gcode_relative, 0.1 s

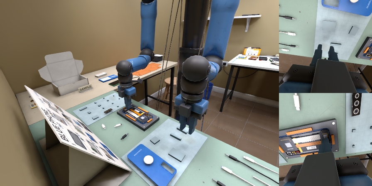R 436 -73 840, 0 0 -100, -1 -100 0, 0. L 452 282 903, 0 0 -100, -1 -100 0, 23. Base. Camera 834 442 1252, -61 -64 -46, -70 71 -6

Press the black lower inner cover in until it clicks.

T1 G91 G1 X0.0 Y0.0 Z-4.6
